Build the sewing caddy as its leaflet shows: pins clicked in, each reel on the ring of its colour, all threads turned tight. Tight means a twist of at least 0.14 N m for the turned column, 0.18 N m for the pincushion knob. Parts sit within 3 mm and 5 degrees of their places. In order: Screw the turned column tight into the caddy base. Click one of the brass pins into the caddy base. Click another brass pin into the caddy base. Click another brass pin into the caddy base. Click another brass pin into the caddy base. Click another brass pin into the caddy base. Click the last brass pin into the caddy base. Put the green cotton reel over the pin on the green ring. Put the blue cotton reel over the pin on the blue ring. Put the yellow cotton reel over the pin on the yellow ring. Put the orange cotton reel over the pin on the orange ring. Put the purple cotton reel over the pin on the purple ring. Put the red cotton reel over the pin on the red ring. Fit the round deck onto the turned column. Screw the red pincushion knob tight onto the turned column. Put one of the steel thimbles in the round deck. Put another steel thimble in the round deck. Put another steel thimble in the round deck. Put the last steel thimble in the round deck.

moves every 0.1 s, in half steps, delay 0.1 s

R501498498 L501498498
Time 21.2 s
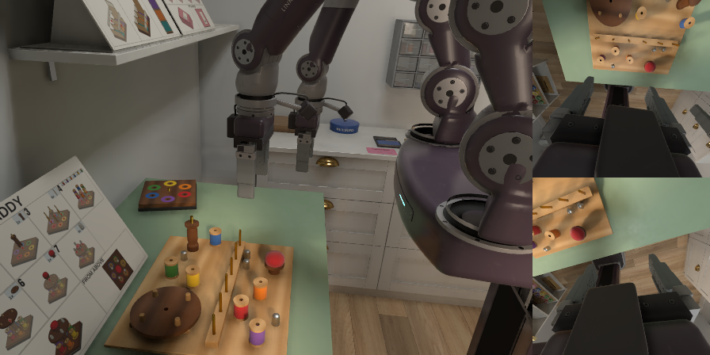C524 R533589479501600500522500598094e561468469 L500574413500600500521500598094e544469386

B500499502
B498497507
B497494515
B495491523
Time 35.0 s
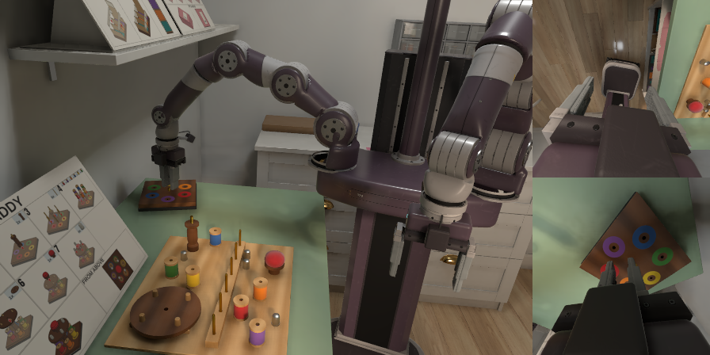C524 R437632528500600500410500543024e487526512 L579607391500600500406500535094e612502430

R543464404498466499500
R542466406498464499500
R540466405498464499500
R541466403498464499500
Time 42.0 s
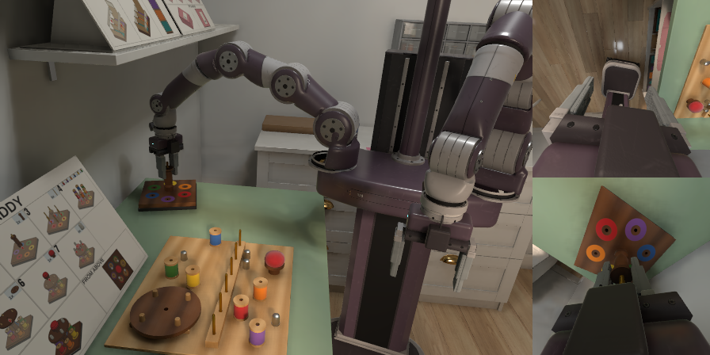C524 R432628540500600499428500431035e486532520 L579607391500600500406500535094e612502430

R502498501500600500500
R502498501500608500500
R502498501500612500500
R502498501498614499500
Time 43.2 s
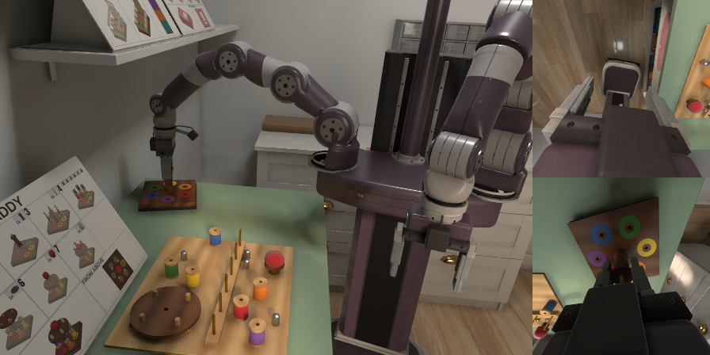C524 R431628540500600500500500600035e486532520 L579607391500600500406500535094e612502430

R504498500497614501500
R504498500497612501500
R506498499497612501500
R504498498497614501500
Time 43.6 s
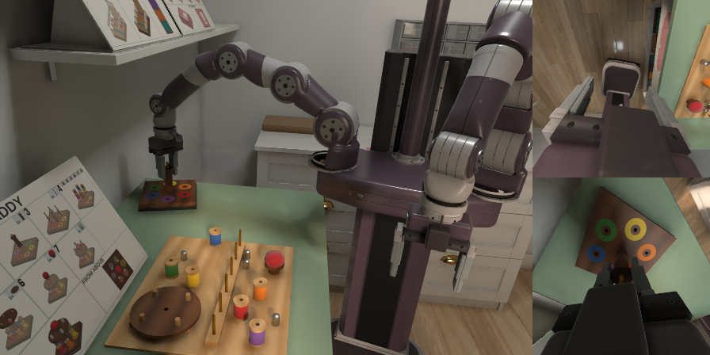C524 R431628540500600500574500568035e486532520 L579607391500600500406500535094e612502430

R504498498497614501500
R504498498497614501500
R504498498500614500500
R503498499500614500500
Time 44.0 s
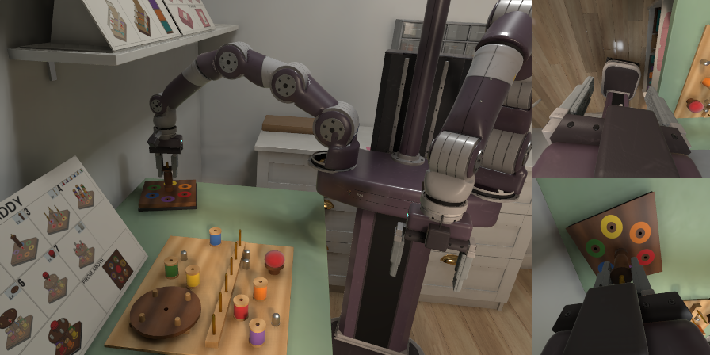C524 R432628540500600500598500480035e486532520 L579607391500600500406500535094e612502430

R503498499500614500500
R503498499498614499500
R503498499497614501500
R503498499500612500500
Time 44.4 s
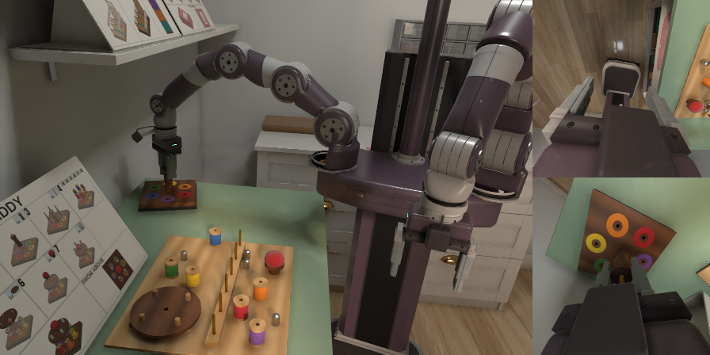C524 R432628540500600499551500414035e486532520 L579607391500600500406500535094e612502430

R503498499498604499500
R503498499498590499500
R503498499498556499500
hold
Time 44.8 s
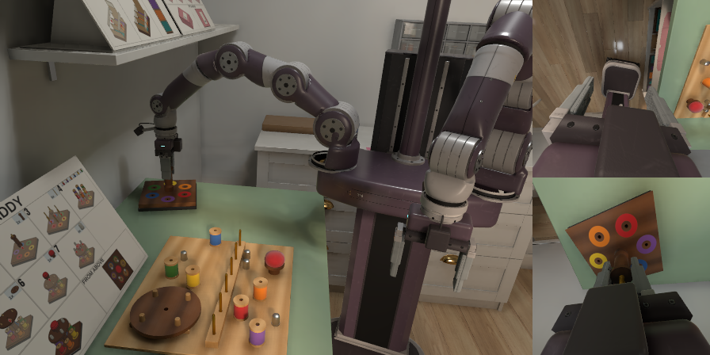C524 R432628540500600500491500400035e486532520 L579607391500600500406500535094e612502430

R503498499498504499500
hold
hold
R503498499499500502511
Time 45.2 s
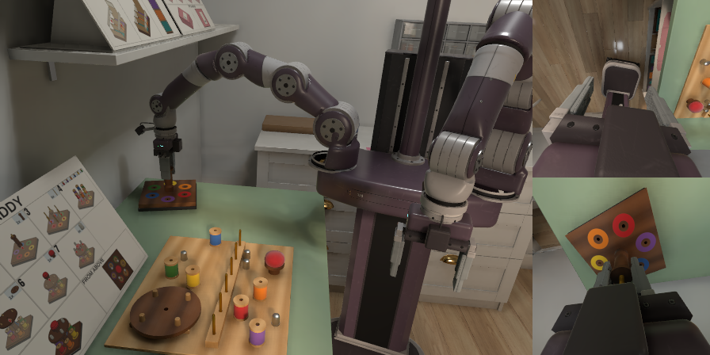C524 R432628540501600500489500401035e486533520 L579607391500600500406500535094e612502430

hold
hold
hold
hold
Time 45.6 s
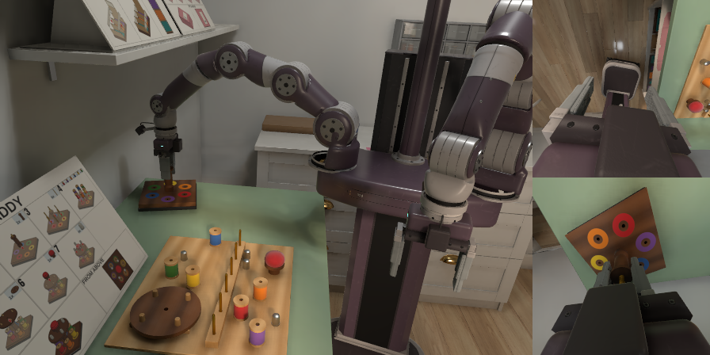C524 R432628540500600500489500401035e486532520 L579607391500600500406500535094e612502430

hold
R500498500500492500500
R500498500500456500500
R502498501500418500500
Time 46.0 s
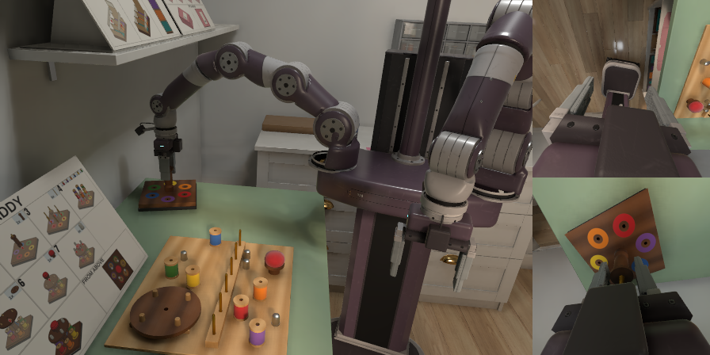C524 R432628540500600500502500400046e486533520 L579607391500600500406500535094e612502430

R502498501499396502500
R503498499499388502500
R503496499502386501500
R502496501502386501500
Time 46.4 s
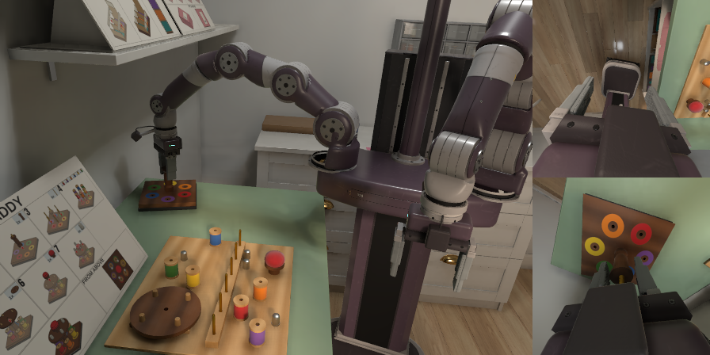C524 R432628540500600500573500432046e486533520 L579607391500600500406500535094e612502430

R502498501500386500500
R502498501500386500500
R503498499499386502500
R503498499499388502500
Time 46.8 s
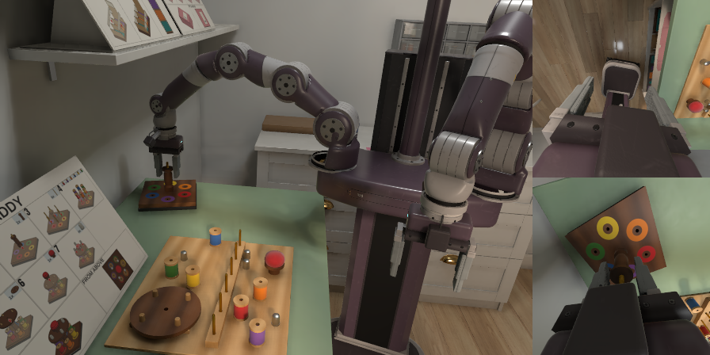C524 R432628540500600499600500508046e486533520 L579607391500600500406500535094e612502430

R503498499500386500500
R502498501502386501500
R502498501502386501500
R503498499500386500500
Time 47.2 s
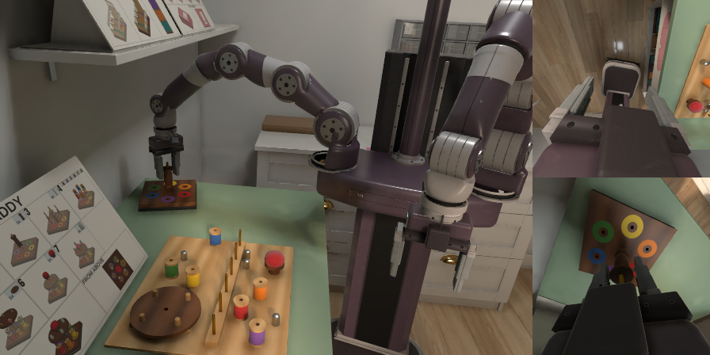C524 R432628540500600499569500573046e486533520 L579607391500600500406500535094e612502430

R503496499500386500500
R502498501500388500500
R502498501502388501500
R503498499501388503500
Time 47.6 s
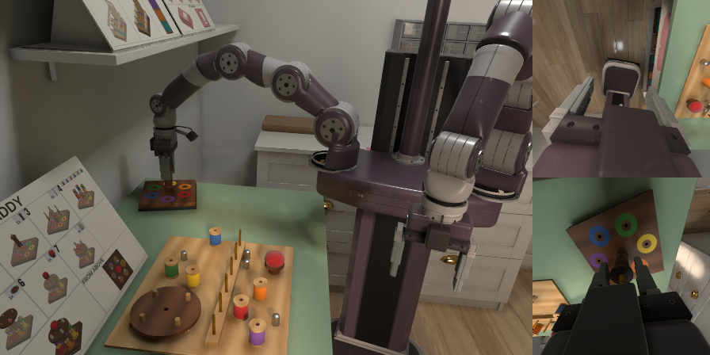C524 R432628540500600499482501598046e486533520 L579607391500600500406500535094e612502430

R503496499499386502500
R502496501500386500500
R502498501502386501500
R503498499502386501500
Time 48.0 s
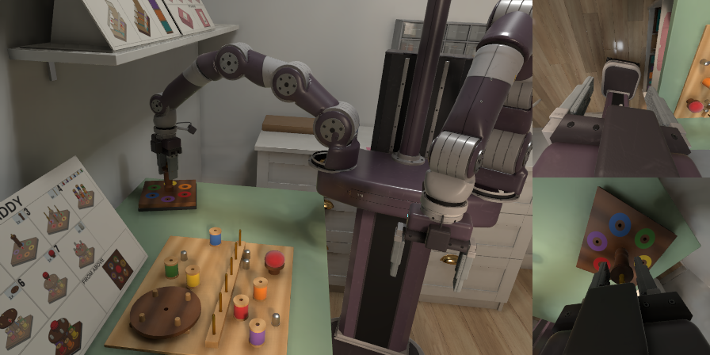C524 R432628540500600499415501552046e486533520 L579607391500600500406500535094e612502430

R503498499502388501500
R502498501499388502500
R502498501499386502500
R502498501502386501500
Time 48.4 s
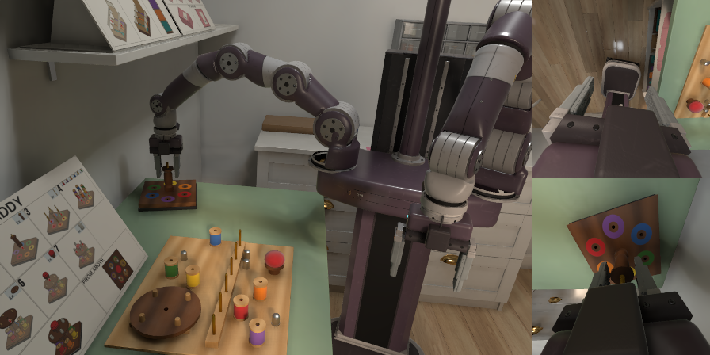C524 R432628540500600499404500472046e486533520 L579607391500600500406500535094e612502430

R503498499502390501500
R503496499500400500500
R503496499499436502500
R502498501499476502500
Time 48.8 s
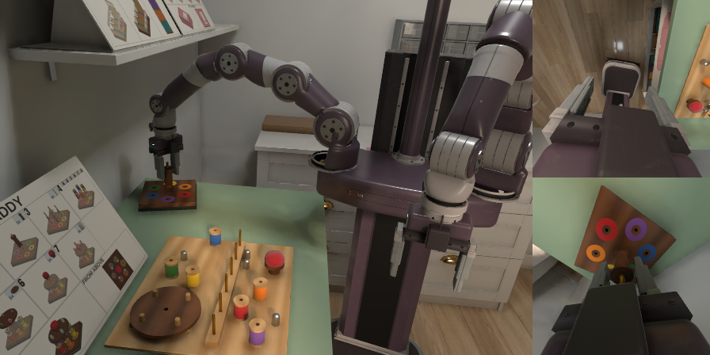C524 R432628540500600499442500418046e486533520 L579607391500600500406500535094e612502430

hold
R502498501500500500460
R503498499500500500460
R503498499500500500465
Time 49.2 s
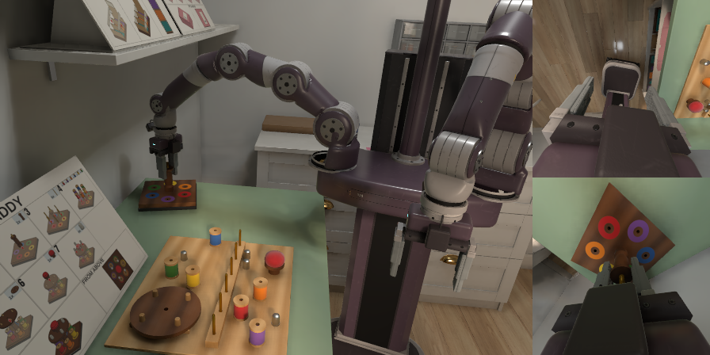C524 R432628540500600499444499417035e486533520 L579607391500600500406500535094e612502430

hold
R503498499500508500500
R503498499500544500500
R503498499500584500500
R503498499500606500500
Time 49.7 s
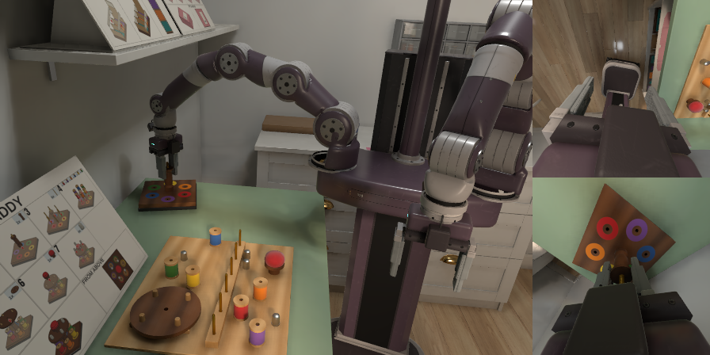C524 R432628540500600499427499431035e486533520 L579607391500600500406500535094e612502430

R503498499498612499500
R503498499498612499500
R503498499499612497500
R504498500499614497500
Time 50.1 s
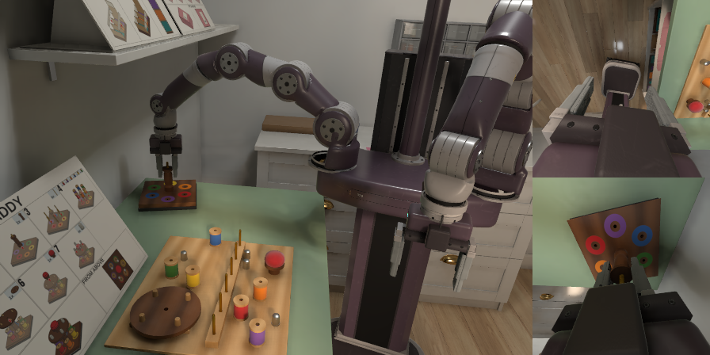C524 R431628540500600499400500506035e486533520 L579607391500600500406500535094e612502430

R504498500498614499500
R503498499498612499500
R503498499499614497500
R503498499498614499500
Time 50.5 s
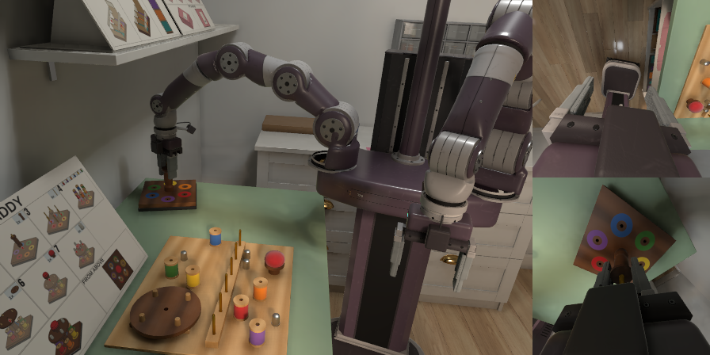C524 R431628540500600500437500578035e486533519 L579607391500600500406500535094e612502430

R503498499498614499500
R503498499497612498500
R503498499497614501500
R503498499497614501500
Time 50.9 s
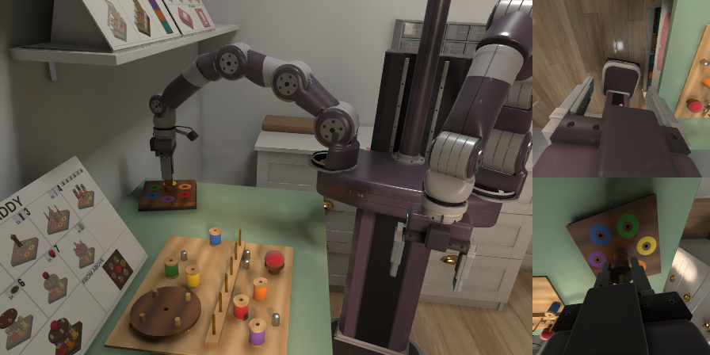C524 R431628540501600500515500599035e486533519 L579607391500600500406500535094e612502430

R503498499497614501500
R503498499497614501500
R503498499497614501500
R503498499499614502500
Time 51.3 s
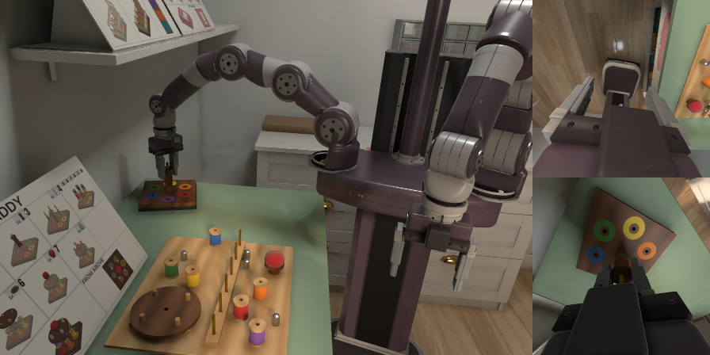C524 R432628540501600500578499563035e486533519 L579607391500600500406500535094e612502430

R503498499499614502500
R503498499499614502500
R503498499500612500500
R503498499500612500500
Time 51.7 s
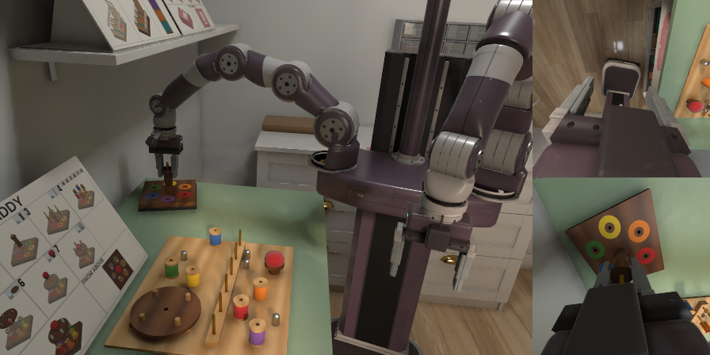C524 R432629540500600499597499474035e486533520 L579607391500600500406500535094e612502430

R503498499500612500500
R503498499500614500500
R503498499500614500500
R503498499498612499500
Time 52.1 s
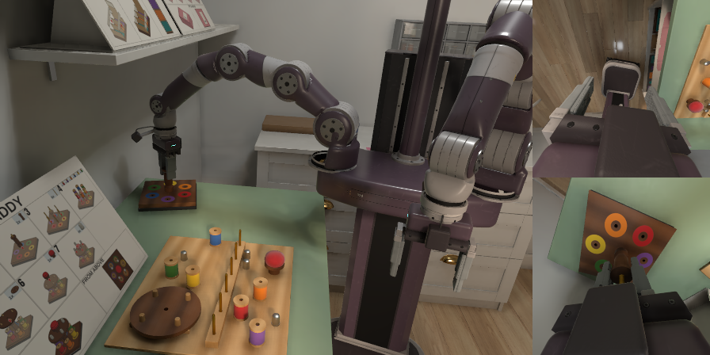C524 R432629540500600500546500411035e486533520 L579607391500600500406500535094e612502430

R503498499498600499500
R503498499500562500500
R503498499500524500500
hold
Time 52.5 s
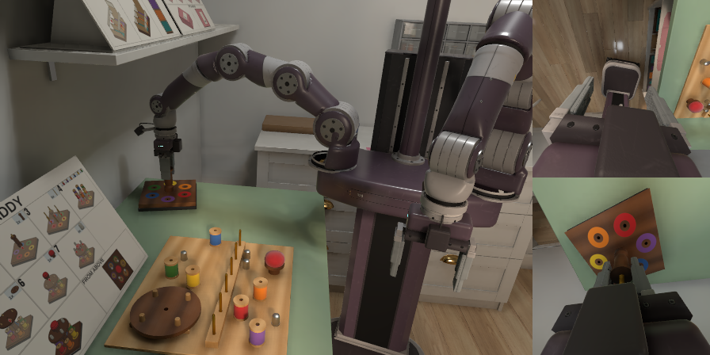C524 R432629540500600500491500400035e486533520 L579607391500600500406500535094e612502430

hold
R503498499500500500511
hold
hold
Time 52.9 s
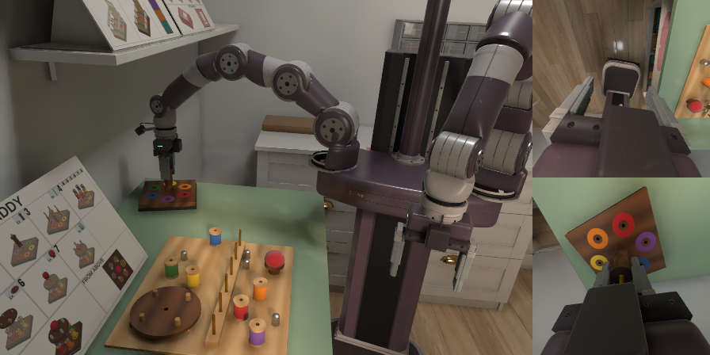C524 R432629540500600500489500401046e486533519 L579607391500600500406500535094e612502430

hold
R502498501499492502500
R502498501499456502500
R502498501500416500500
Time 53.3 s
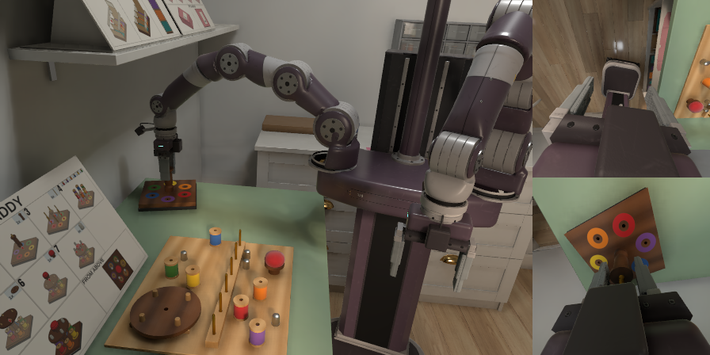C524 R432629540500600499502499400046e486533520 L579607391500600500406500535094e612502430

R502498501500394500500
R503498499500388500500
R503496499502388501500
R503496499501386503500
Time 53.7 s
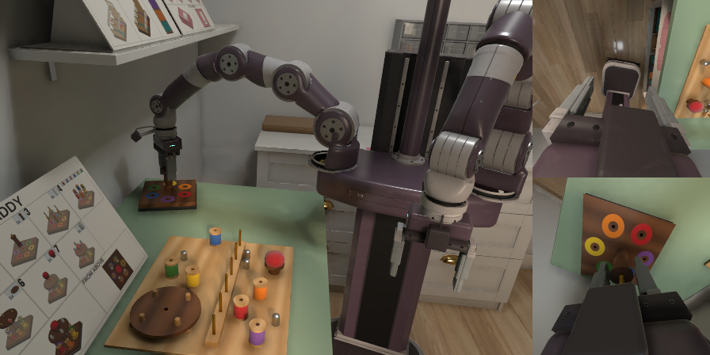C524 R432629540500600500573500432046e486533520 L579607391500600500406500535094e612502430

R502498501499386502500
R502498501500388500500
R502498501500388500500
R503498499500386500500
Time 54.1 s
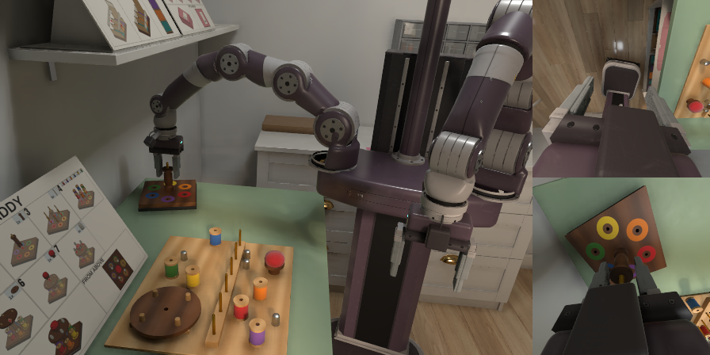C524 R432629540500600499600500508046e486533520 L579607391500600500406500535094e612502430

R503498499502386501500
R503498499502388501500
R503498499500388500500
R502498501500386500500
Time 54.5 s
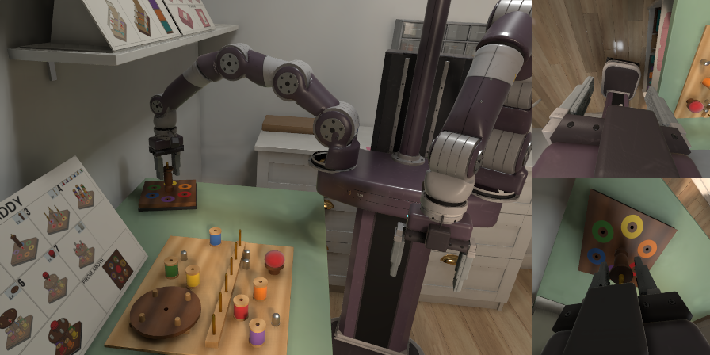C524 R432629540500600500561500579046e486533520 L579607391500600500406500535094e612502430

R502498501500386500500
R503498499500388500500
R503498499499388502500
R502498501501386503500
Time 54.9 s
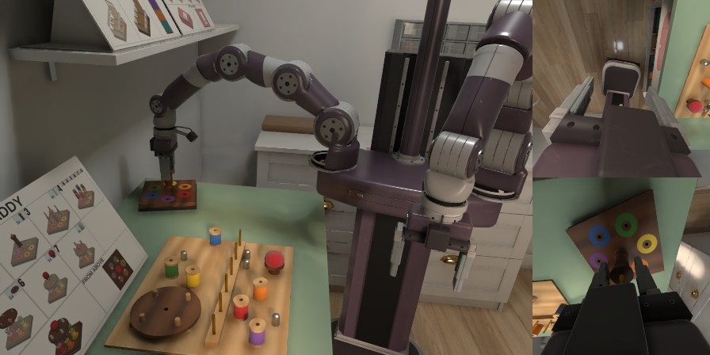C524 R432629540500600499482501598046e486534520 L579607391500600500406500535094e612502430

R502498501502386501500
R503496499502388501500
R503498499500388500500
R502498501500386500500
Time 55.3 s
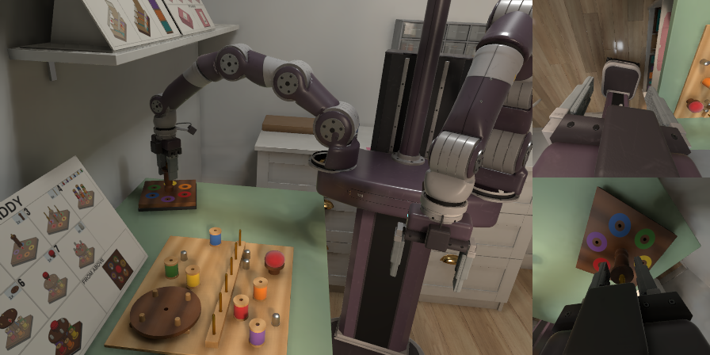C524 R432629540500600499415501553046e486534520 L579607391500600500406500535094e612502430

R502498501502386501500
R503498499501388503500
R503498499499388502500
R502496501500386500500
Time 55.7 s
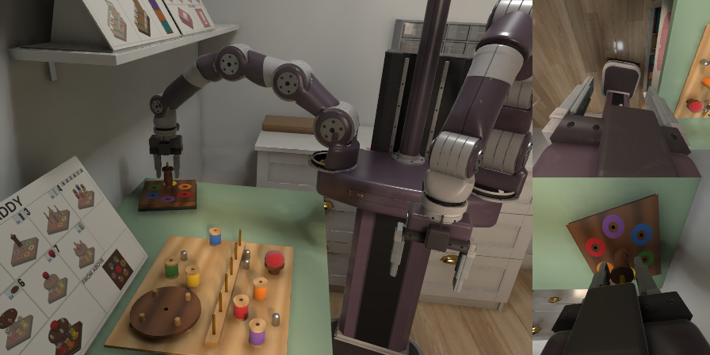C524 R432629540500600499404500473046e486534520 L579607391500600500406500535094e612502430

R502496501502388501500
R503498499501400503500
R503498499499438502500
R502498501500476500500
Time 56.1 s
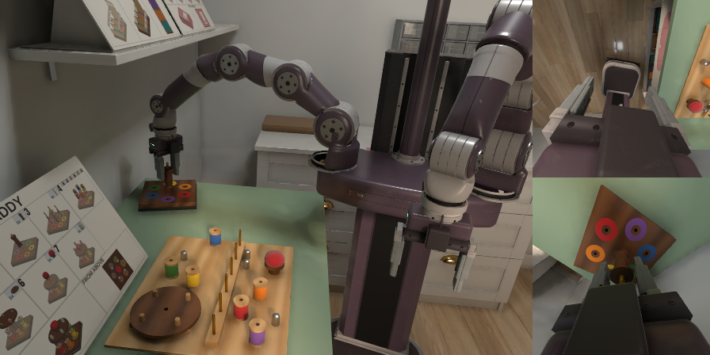C524 R432629540500600499440500420046e487534520 L579607391500600500406500535094e612502430

hold
R503498499500500500460
R503498499500502500460
R503498499500502500465
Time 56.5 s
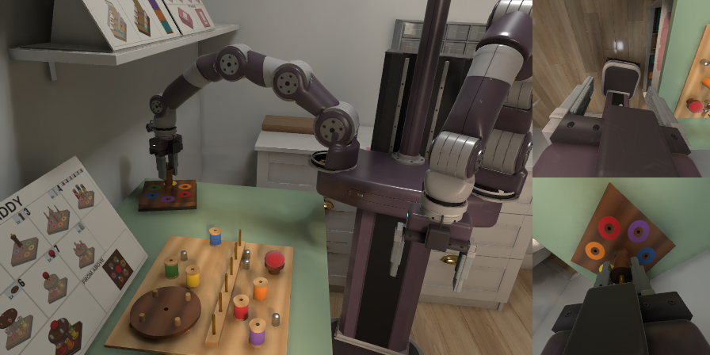C524 R432629540500600500444500417035e486534520 L579607391500600500406500535094e612502430

hold
R502498501500506500500
R502498501500544500500
R503498499500584500500e496494502 Le500502500
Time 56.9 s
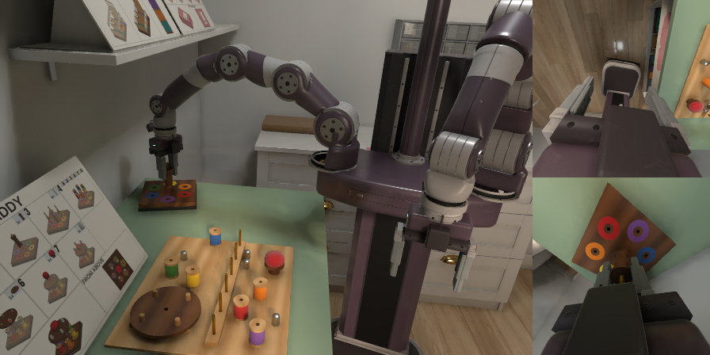C524 R432629540500600499433500425035e486534520 L579607391500600500406500535094e612502430

R503498499500606500500
R502498501500610500500
R503498499498612499500
R503498499498614499500
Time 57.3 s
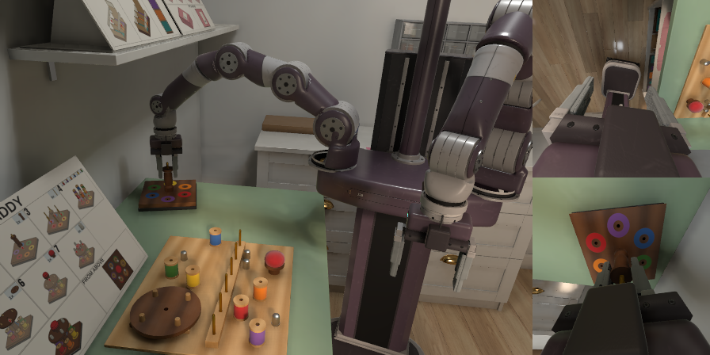C524 R431629540500600500401500485035e486533520 L579607391500600500406500535094e612502430

R503498499498614499500
R504498500500612500500
R504498500498614499500
R504498500498614499500
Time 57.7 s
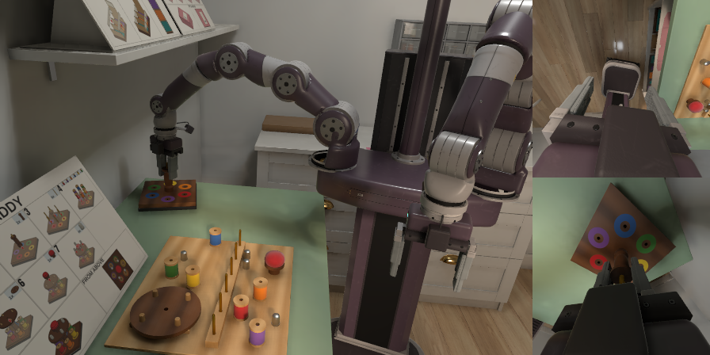C524 R431629540500600500422500563035e486533520 L579607391500600500406500535094e612502430

R504498500498614499500
R504498500498612499500
R504498500498614499500
R503498499497614498500
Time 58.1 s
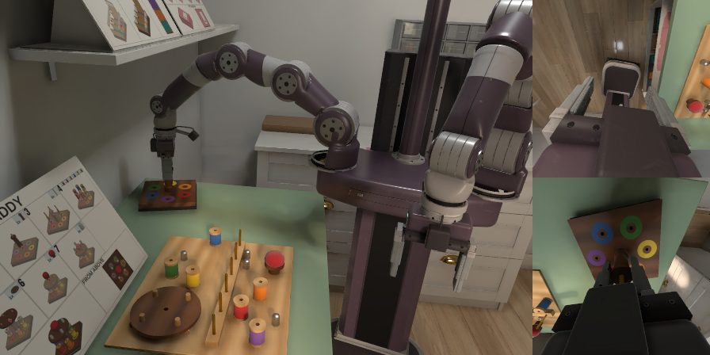C524 R431629540500600500505500600035e486533520 L579607391500600500406500535094e612502430

R503498499497614498500
R503498499497614501500
R503498499499614502500
R503498499497614501500
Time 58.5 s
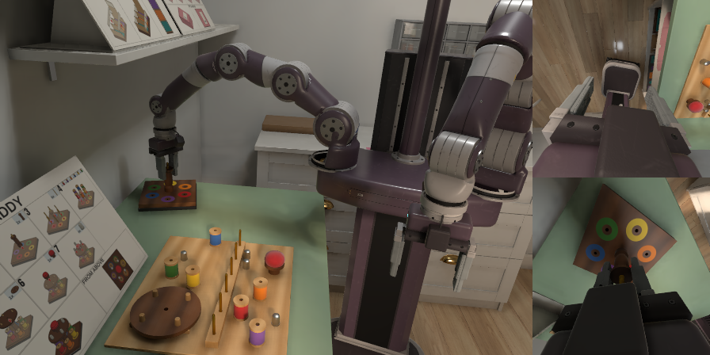C524 R431629540500600500577500563035e486533520 L579607391500600500406500535094e612502430

R503498499497614501500
R503498499499614502500
R503498499500612500500
R503498499500612500500
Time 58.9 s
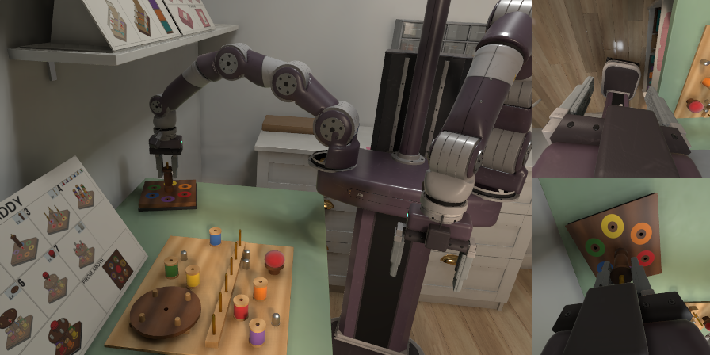C524 R432629540500600500599499485035e486533520 L579607391500600500406500535094e612502430

R503498499500614500500
R503498499500614500500
R503498499498614499500
R503498499498614499500
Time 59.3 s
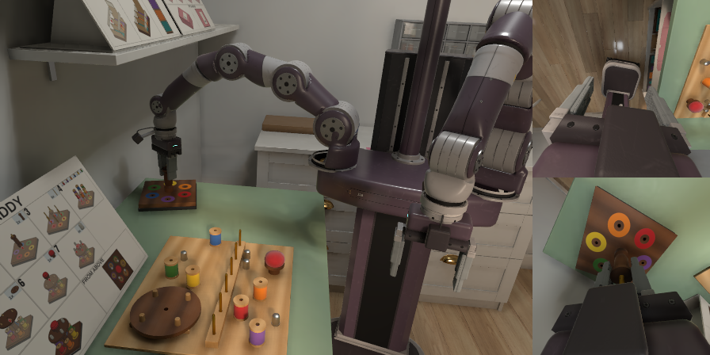C524 R432629540500600500555500417035e486533520 L579607391500600500406500535094e612502430

R503498499498610499500
R503498499498600499500
R503498499498564499500
R503498499498526499500
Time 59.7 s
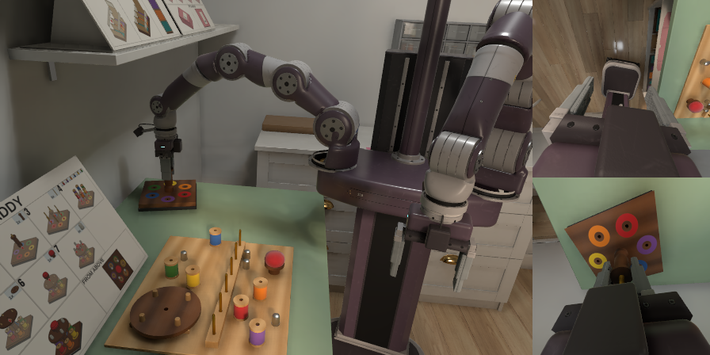C524 R432629540500600500491500400035e486533520 L579607391500600500406500535094e612502430

hold
hold
R503498499499498502511
hold
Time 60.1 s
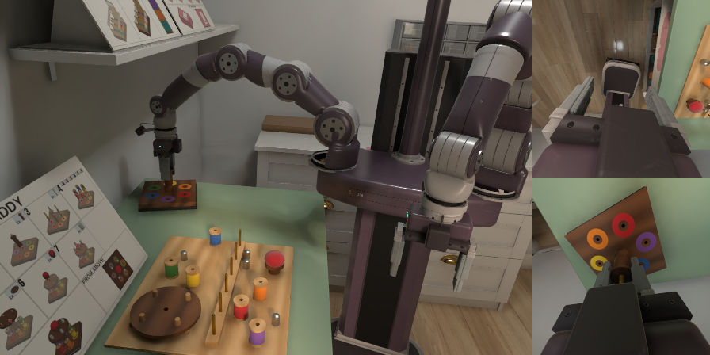C524 R432629540500600500489500401035e486533520 L579607391500600500406500535094e612502430

hold
hold
R502496501500494500500
R502496501500458500500
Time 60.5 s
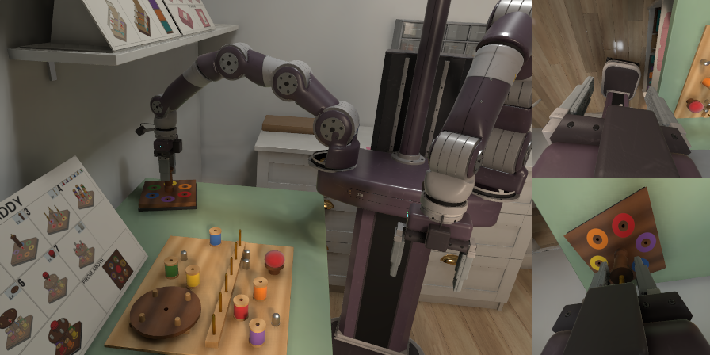C524 R432629540500600499491499400046e486533520 L579607391500600500406500535094e612502430

R502498501500416500500
R503498499500394500500
R503498499500388500500
R503498499499386502500
